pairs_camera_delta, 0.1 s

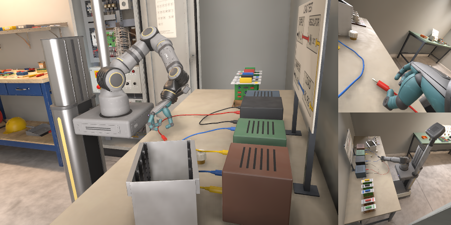R -25 65 927, 19 98 -6, -94 17 -29, 16, tips 14 19 90, 14 60 91, 6 37 63. Base. Camera 372, -7 -95 -31

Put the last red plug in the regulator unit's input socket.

position x=+8 y=+28 z=-14 rotation rx=-0.2 ry=-1.4 rz=-0.5 grip=+1 thumb thumb_x=-1 thumb_y=-1 thumb_z=+1 index index_x=+0 index_y=+0 index_z=+0 middle middle_x=+0 middle_y=+0 middle_z=+0 | base forward=+0 left=+0 turn_left=+0.0
